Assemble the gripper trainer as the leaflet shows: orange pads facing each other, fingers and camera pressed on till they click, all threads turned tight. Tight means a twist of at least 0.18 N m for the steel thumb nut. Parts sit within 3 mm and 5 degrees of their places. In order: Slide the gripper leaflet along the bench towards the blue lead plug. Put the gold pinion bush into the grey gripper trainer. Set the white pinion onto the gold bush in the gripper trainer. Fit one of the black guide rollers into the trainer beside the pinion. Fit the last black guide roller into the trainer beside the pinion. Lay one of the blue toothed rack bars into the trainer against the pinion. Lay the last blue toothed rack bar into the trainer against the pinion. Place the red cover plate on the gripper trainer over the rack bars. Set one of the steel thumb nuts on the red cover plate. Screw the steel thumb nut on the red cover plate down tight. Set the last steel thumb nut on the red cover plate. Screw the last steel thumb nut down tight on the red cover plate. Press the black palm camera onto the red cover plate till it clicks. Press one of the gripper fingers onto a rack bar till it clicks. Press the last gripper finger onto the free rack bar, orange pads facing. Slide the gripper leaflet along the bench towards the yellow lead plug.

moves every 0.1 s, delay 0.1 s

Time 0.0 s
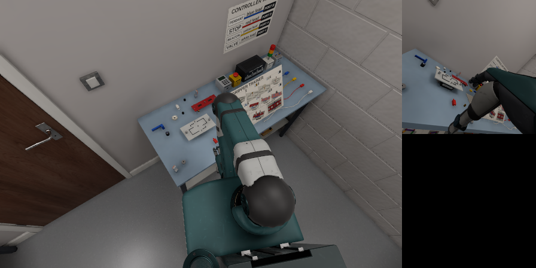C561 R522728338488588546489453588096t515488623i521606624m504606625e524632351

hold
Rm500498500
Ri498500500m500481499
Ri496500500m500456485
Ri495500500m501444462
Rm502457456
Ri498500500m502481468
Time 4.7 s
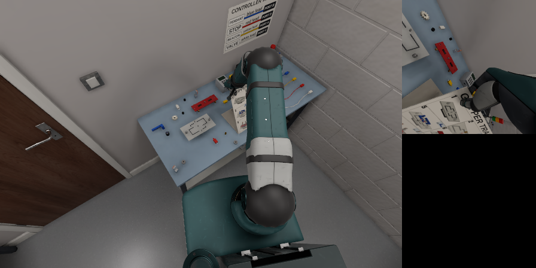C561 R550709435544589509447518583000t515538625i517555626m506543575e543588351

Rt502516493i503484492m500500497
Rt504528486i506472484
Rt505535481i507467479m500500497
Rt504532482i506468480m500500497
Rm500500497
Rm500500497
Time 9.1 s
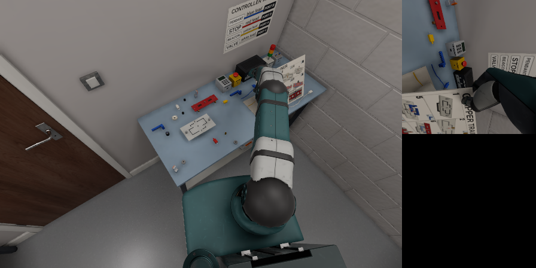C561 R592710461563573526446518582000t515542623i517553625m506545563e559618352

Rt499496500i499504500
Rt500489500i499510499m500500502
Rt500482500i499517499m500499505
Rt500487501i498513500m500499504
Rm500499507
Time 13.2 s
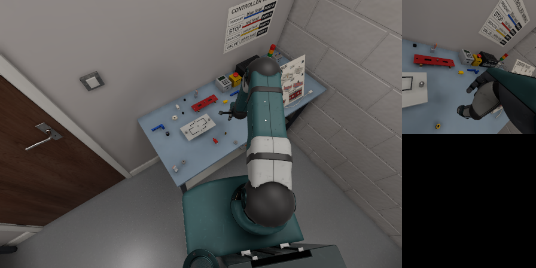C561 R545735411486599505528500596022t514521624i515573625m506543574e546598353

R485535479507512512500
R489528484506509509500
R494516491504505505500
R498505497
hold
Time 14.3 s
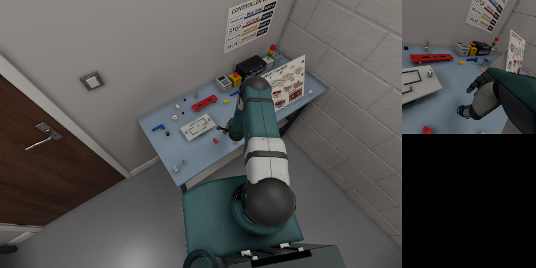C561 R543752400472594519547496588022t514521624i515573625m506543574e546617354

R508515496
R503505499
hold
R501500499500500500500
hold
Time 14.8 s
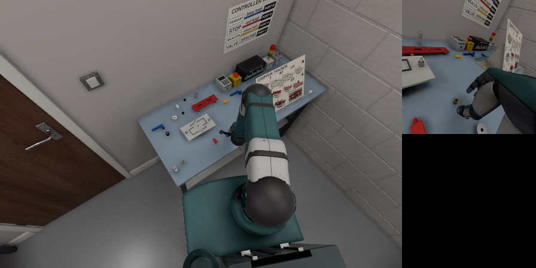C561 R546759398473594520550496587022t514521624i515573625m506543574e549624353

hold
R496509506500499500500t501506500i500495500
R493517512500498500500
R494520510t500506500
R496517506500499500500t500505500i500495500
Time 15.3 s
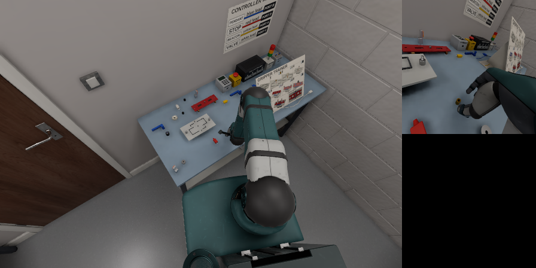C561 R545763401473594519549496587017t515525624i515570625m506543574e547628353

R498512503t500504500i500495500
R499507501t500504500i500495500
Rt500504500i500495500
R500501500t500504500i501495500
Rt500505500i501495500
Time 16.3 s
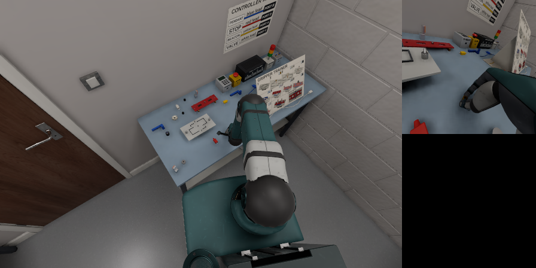C561 R544769403472594519548496588001t516535625i516558626m506543574e546634352

hold
Rt499501500
R500499500t499503500i500498500m500500499
R500495500t499504499i500497499m500500498
R499489500t500504499m500500497
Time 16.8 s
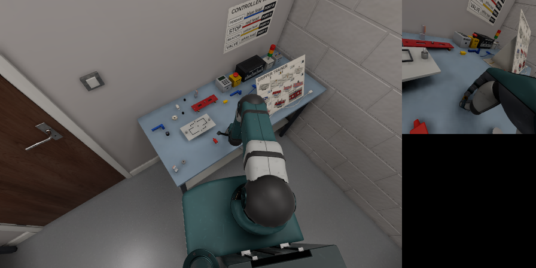C561 R544769402472594519548496588002t515534624i516558625m507543573e546634352

R491475501500498500500t501504499i501496499m500500497
R480464503500495500500m500500497
R467465505500493500500
R457473506500491500500
R451481507500490500500
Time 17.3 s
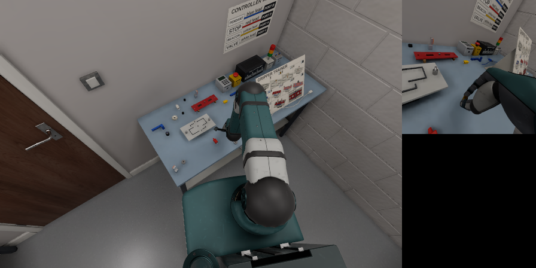C561 R536755404471594518542496591001t515535624i516558625m507544569e541621354

R448487507500489500500
R447493507500489500500
R447498506500490501500
R452503505500491501500
R461505505500493500500
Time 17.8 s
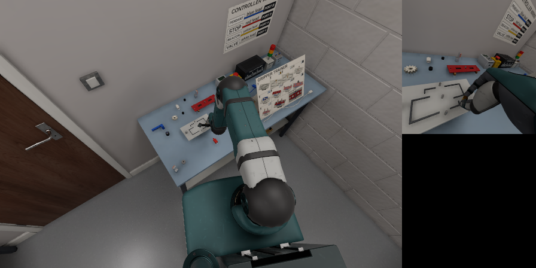C561 R509749407469594512524496597001t515535624i516558626m507544569e525616354

R478503503500496500500
R492501500
hold
hold
R499503500
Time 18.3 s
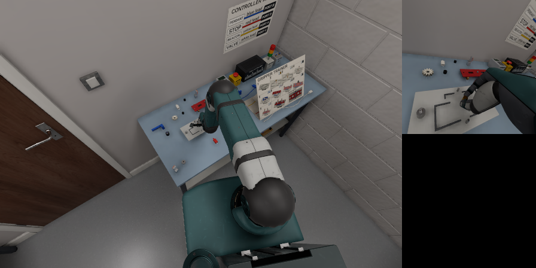C561 R498751409468594510517496598001t515535624i516558626m507544569e519618352

R499506501
R500507501
R500506501500500500500
hold
R500501499
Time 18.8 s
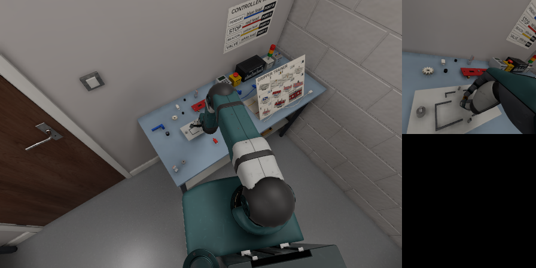C561 R498753409468594509517496598001t515535624i516558626m507544569e519621352

hold
hold
R501503500t502503500
R501506500
R501506500
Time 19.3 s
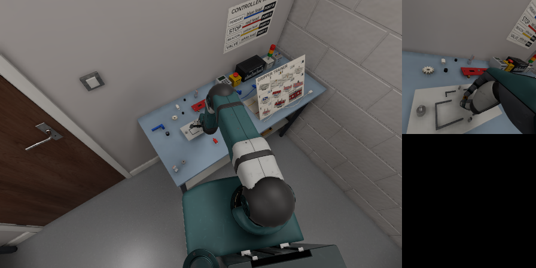C561 R498754409468594509517496598001t515535624i516558626m507544569e519622352

R501504500
hold
R500501500
hold
hold
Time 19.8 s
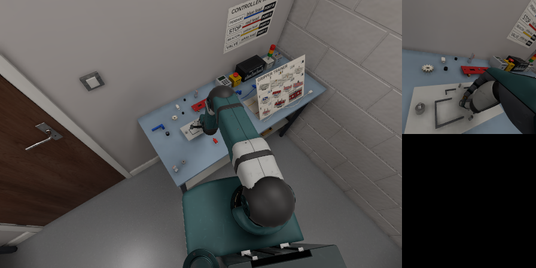C561 R498756409468594509517496598001t517535625i516558626m507544569e519624352

Rt500502499i500498499
Rt501500500i500499500
Rt500498500i500502500
Rt500495500i500504500
Rt500495500i500505500
Rt500495500
Rt500495501
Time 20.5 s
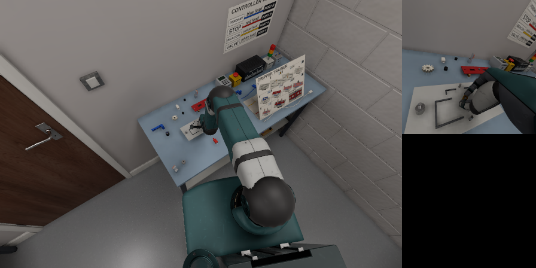C561 R498756409468594509517496598004t517533624i516561626m507544569e519624352

hold
Rt499496501
R500500499
Rt499496501
Rt499497500
Rt499497500
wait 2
R500494500t498486500i499511500m500500502
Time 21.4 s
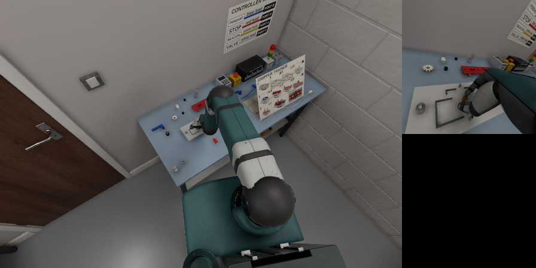C561 R498756409468594509517496598011t517528625i516564626m507544569e519624352

R499486501t498471498i499523500
R489479508500498500500t499478499m500501503
R477476514500497500500t500489499m500500504
R468483520500495500500t500500501
R464493522500495500500t500502500
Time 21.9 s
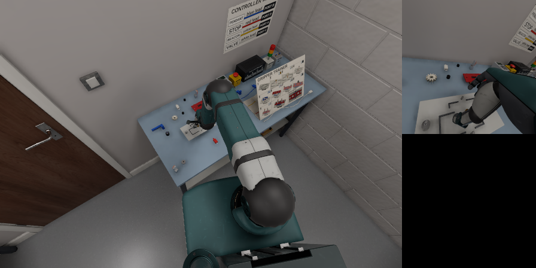C561 R492747413467594508514496599045t515505624i515586626m507544573e517617352

R466501520500495500500
R472504516500496500500
R484503509
hold
hold
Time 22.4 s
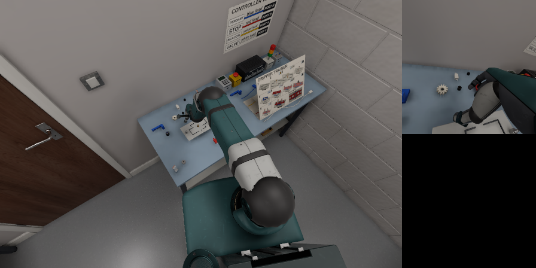C561 R478747421467594506507497600044t515506624i515586626m507544574e511623350

hold
hold
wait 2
Re499499500
hold
R500499501e500499501
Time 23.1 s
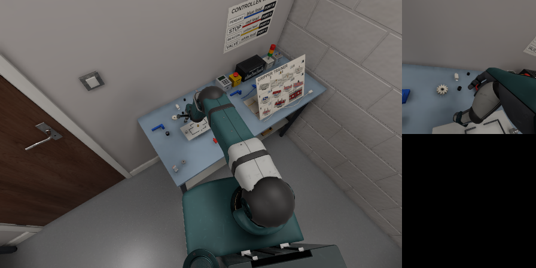C561 R478747421467594506507496600044t515506624i515586626m507544574e511622350

R500499501e500499501
Re499499501
Re500499501
Re499499501
Re499499501
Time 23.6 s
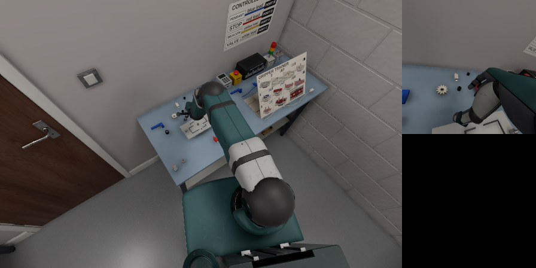C561 R478742422467594506507496600044t515506624i515586626m507544574e511617350

Re499499501
Re499499501
Re499499500
R500499500
hold
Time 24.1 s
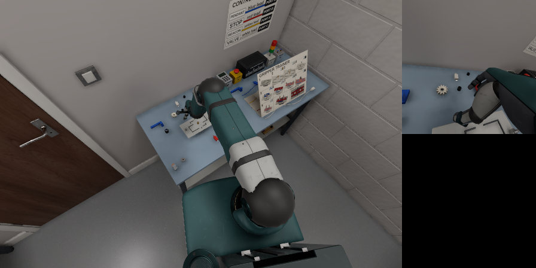C561 R478738422467594506507496600044t515506624i515586626m507544574e511614350

hold
hold
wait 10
R489503507501504506500
R478508514501508512500
R476518516502510514500
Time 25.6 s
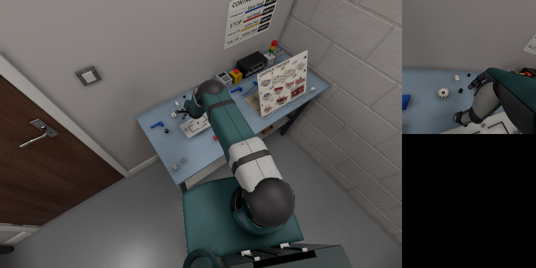C561 R474739424461592508511496599044t515506624i515586626m507544574e510615350

R479527514503510515500
R484529510503509514500
R490525507503507512500
R496515503503504508500
R500506501
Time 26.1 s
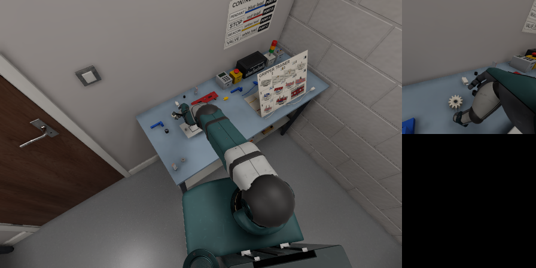C561 R465751430444581518527497596044t515506624i515586626m507544574e508640345

R501501500
R501500500500500500500
hold
hold
hold
Re499498502
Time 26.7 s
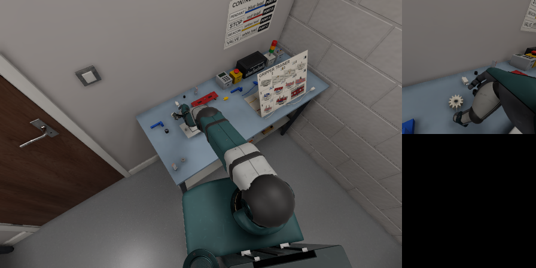C561 R465752430442579520528496596044t515506624i515586626m507544574e509642344

hold
Re499497503
R500498500e498496504
Re498496504
Re498497504
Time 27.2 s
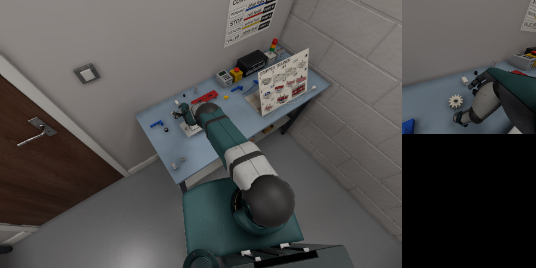C561 R465748430442579520528496596044t515506624i515586626m507544574e508637345

Re498498504
Re498497504
Re498497504
Re498498503
Re499498503
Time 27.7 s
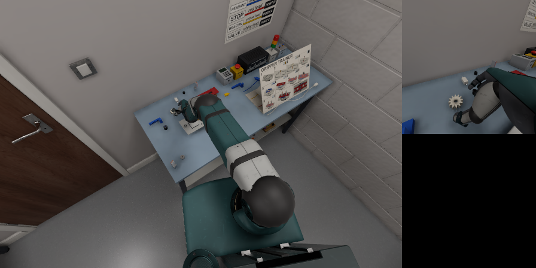C561 R465741430442579520528496596044t515506624i515586626m507544574e507628347

Re499498503
Re498499503
Re499498502
Re499498501
Re499499501
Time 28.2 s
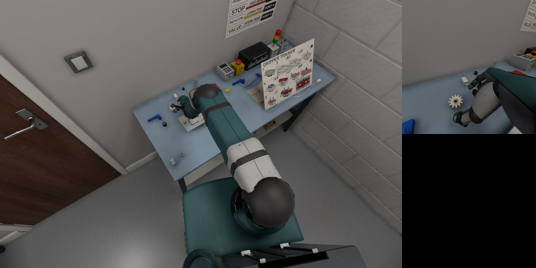C561 R465731430442579521528496596044t515506624i515586626m507544574e507618349

Re499500501
Re499499501
Re499500501
hold
hold
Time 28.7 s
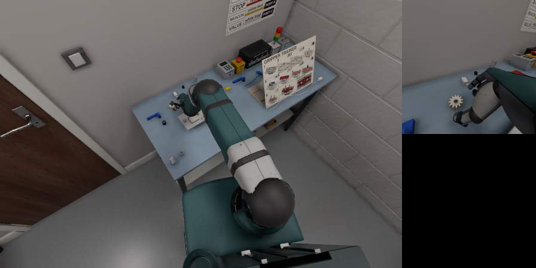C561 R465727430442579520528496596044t515506624i515586626m507544574e507614349

R500500500
hold
hold
hold
hold
hold
hold
hold
hold
hold
hold
hold
hold
hold
R500499500
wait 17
R498497502499496494500
R496495503497491488500
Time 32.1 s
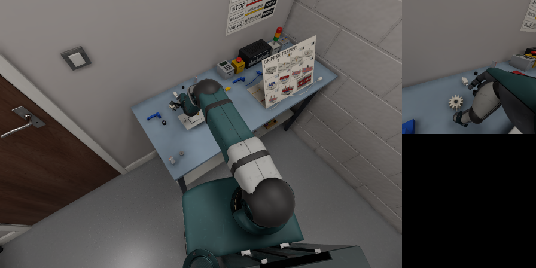C561 R465727430442579520528496596044t515506624i515586626m507544574e507614349

R495495504497489486500
R495496505498488486500
R495497505499488486500
R495499504499489488500
R497500502499493493500
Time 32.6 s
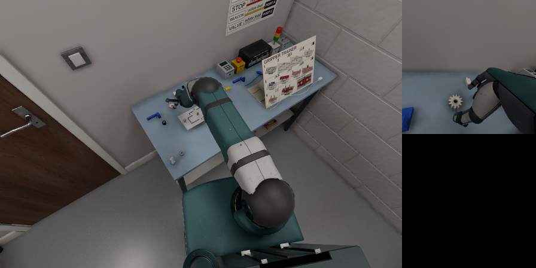C561 R463726432461592507507496600044t515506624i515586626m507544574e506611348

hold
hold
R493509504500497498500t500506500i500497499
R488518507500495497500
R489521505i500496500
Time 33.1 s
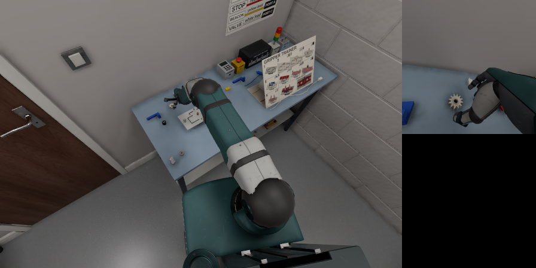C561 R461727434468595503499496600043t515507624i515586626m507544574e505615348

R493517503501499500500t500504500i500494500
R497512501t500504500
R499507501i500495500
R499503500500500500500t500503500i500495500
Rt500504500i500495500
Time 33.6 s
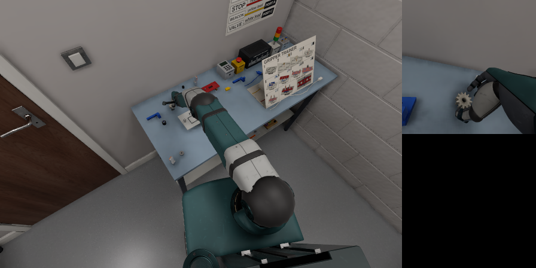C561 R458735435469595503496496600031t515514624i515578625m507544574e504627347

R500501500i500495500
Rt500504500i500496500
Rt500504500i500496500
Rt500504500i500496500
Rt500504500i500496500
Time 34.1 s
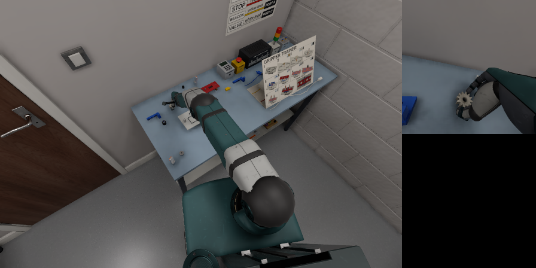C561 R457735435469595502496496600024t515518624i515571625m507544574e504627347

Rt500504500i500496500
Rt500502500i500498500
Rt500507499i501493499m500500498
R501500500t500512498i501489497m500500497
R501496500t500513498i501488497m500500497
R502489499m500500497
R513479491500502501500t501508499i501494499m500500497
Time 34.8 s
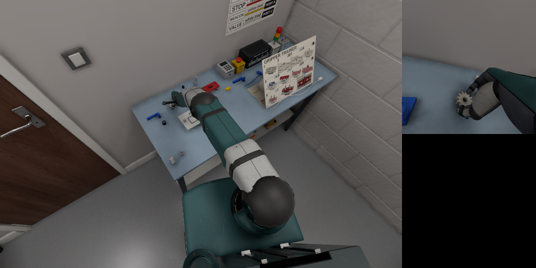C561 R458734435469595502496496600020t515521624i515567625m507544571e504626347

R525470483500504501500t501507499i501495499m500500497
R534469479500504501500i501494499m500500497
R539473479500505501500t500509498i501492498m500500497
R542478479500506500500t500510498i501491498m500500497
R544482478499506500500t500511498i501489497m500500497
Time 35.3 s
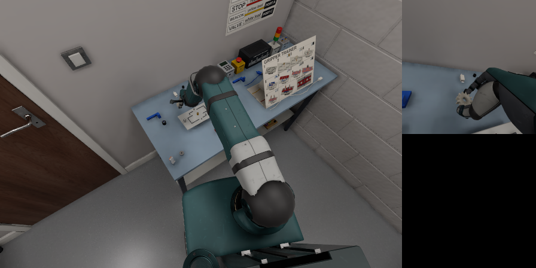C561 R474720425467594506504495600020t515521624i515568625m507544566e509601349

R545487476499506499500t501512498i502488497m500501498
R543492475499505499500t501513498i502487497m500501498
R537500475499504499500
R528507478499503499500
R516507487
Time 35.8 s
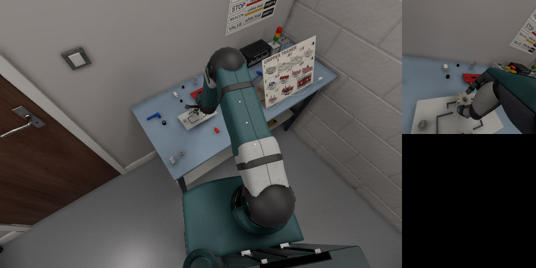C561 R495716412469595509513495599020t515522624i516568625m507545563e518586348

R506503496499500499500t501511498i501489497
Rt501507499i500493499
Rt501506499i500494499m500500501
hold
R500503500m500500502
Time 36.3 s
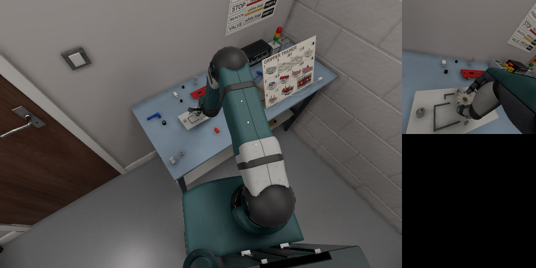C561 R498717410470595508514496599020t515521624i515568626m507545563e520586348

R500506501t500506499
R500507500
R501506500
R501503500
R500501500
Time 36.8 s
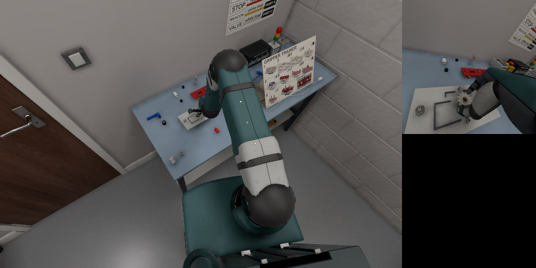C561 R498720410470595508514496599020t515521624i515568626m507545565e520588349

hold
hold
R500503500
R500507500
R500507500
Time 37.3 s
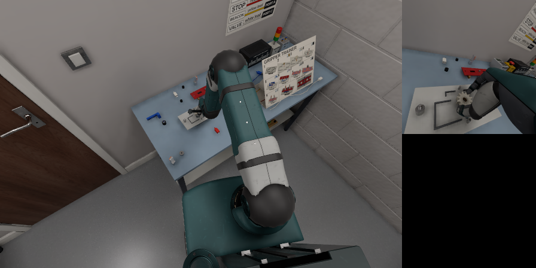C561 R498721410470595508514496599020t515521624i515568626m507545565e520589349

R500504500
R500502500
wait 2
Rt500503499i501496499
R500500500t501500500i500499500
Rt500498500i500502500
Rt500496500i500505500
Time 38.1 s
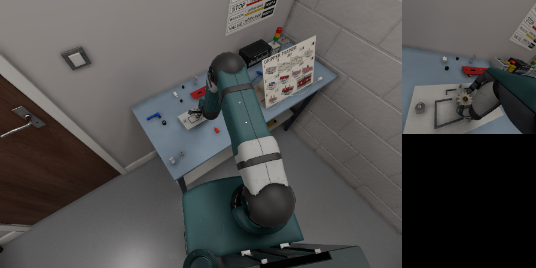C561 R498722410470595508514496599021t515520624i515569626m507545565e519591350

Rt500494500i500509500m500499502
Rt499494500m500499505
Rt499495500i500504500m500499507
Rm499500506
Ri500499500m499500504
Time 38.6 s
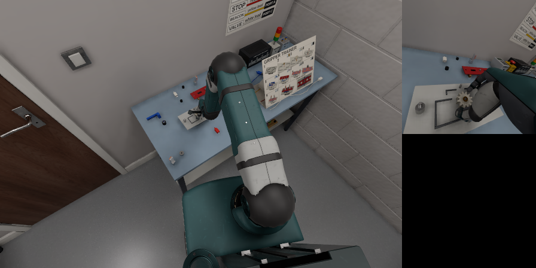C561 R498722410470595508514496599031t515514624i515577626m507543569e519591350

hold
Rm500500502
hold
Rt499500500
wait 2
R500493500t500503500i500497499
R499487502t500509499i501491498m500500498
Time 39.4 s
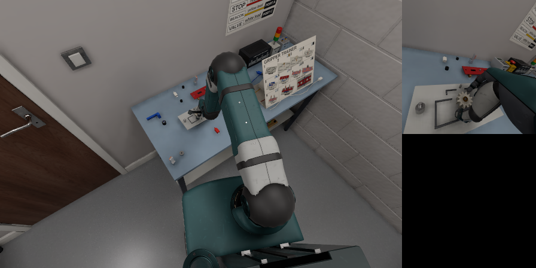C561 R498722410470595508514496599032t515513624i515577626m506543574e519591350

R489484516t501516498i502484497m500500497
R479487531500499501500t500502500i500502500m500500501
R473495539500498501500m500500502
R471504541500498501500i499510502
R471511541501498501500
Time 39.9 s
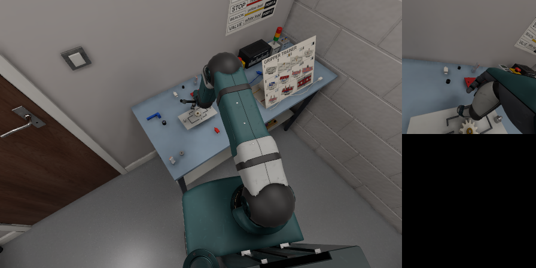C561 R489717423469595507512497599024t515520624i515574625m506543574e517590349

R473516540501498501500
R477518535
R482518527
R490511515501500501500
hold
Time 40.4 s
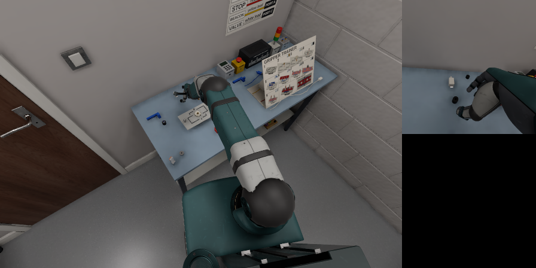C561 R476725441468594506509497600026t515518624i515576626m506543574e513613351

hold
R501501500
hold
hold
R495509504t500506500i500494500
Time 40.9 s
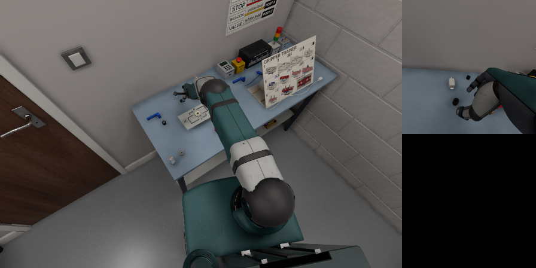C561 R476726442467594507509496599026t515518624i515576626m506543574e513615351

R491518507500499500500
R491521506i500494500
R494518503t500504500i500494500
R497512501t500503500i500494500
R499507501501500500500t500503500i500493499
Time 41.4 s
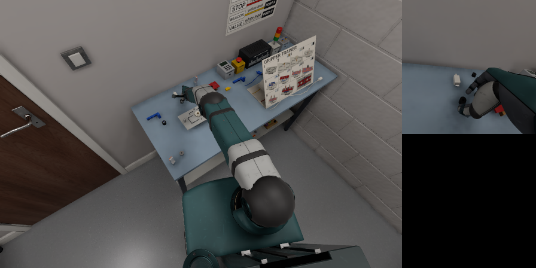C561 R472734445467594506508497600016t515525624i515568626m506543574e512629349

Rt500504500i500493499
R500501500t500504500i500494500
R500500499500500500500t500504500
Rt500504500i500496500
Rt500504500i501494500
